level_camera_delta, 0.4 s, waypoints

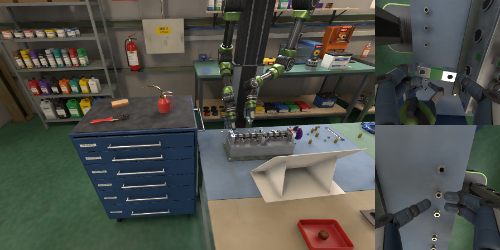R 300 772 1087, 0 100 0, -23 0 97, 22, tips 0 -20 129, 12 19 131, -12 19 131. L 410 666 1053, 0 100 0, 4 0 -100, 61, tips 0 40 142, 12 -42 144, -12 -35 141. Base. Camera 802, -1 56 83, 100 2 0

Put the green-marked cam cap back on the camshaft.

R499499500500501500501t500500500i500500500m500500500 L511423441500500500485t500495499i500509499m500501500 B499500500
